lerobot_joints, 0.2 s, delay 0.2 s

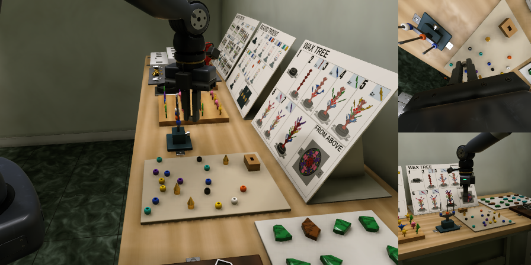R joints 5 38 82 0 60 -31, 537 -44 130, 0 -1 -100, 44 -90 1, 12. Torso joints 546. Base. Camera 102 -608 420, 57 70 -43, 77 -63 -1
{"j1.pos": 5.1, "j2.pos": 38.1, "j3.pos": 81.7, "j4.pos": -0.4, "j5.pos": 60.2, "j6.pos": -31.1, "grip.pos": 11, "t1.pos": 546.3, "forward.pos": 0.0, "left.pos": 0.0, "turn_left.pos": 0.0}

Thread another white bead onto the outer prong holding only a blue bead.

{"j1.pos": -3.4, "j2.pos": 37.5, "j3.pos": 76.7, "j4.pos": -0.4, "j5.pos": 65.7, "j6.pos": -19.8, "grip.pos": 0, "t1.pos": 546.3, "forward.pos": 0.2, "left.pos": 0.0, "turn_left.pos": 0.0}
